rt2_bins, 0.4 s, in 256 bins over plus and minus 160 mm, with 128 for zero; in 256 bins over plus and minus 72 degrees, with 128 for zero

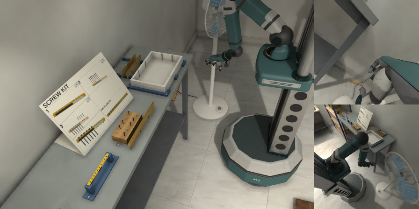R 417 -128 707, 15 -11 -98, 94 -31 18, 32, tips 16 15 108, 16 79 109, 6 43 74. Base. Camera 205 1361 1837, 29 -65 -70, -94 -33 -8

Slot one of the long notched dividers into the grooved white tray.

0 128 128 118 128 128 128 171 128 128 128 128 128 128 128 128 128 128 128 128
